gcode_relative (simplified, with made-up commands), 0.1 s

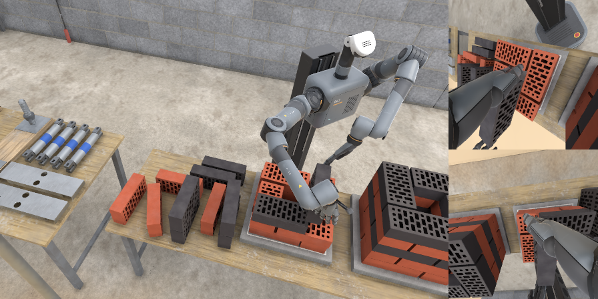R 539 -374 446, -4 94 -34, -8 -35 -93, 29, tips 58 103 74, 33 143 96, 6 153 101, -23 150 89. L 391 -179 393, 66 -9 -75, 72 38 58, 28, tips 58 -103 74, 33 -143 97, 6 -153 102, -22 -145 96. Base. Camera 902 -1157 1455, -59 37 -72, 49 87 5

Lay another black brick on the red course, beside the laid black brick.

T1 G91 G1 X-0.9 Y-0.6 Z0.1
T2 G91 G1 X0.0 Y0.0 Z0.0 A0.0 B0.0 C0.0 S28.5
M100 (base) 0.9 0.0 1.1
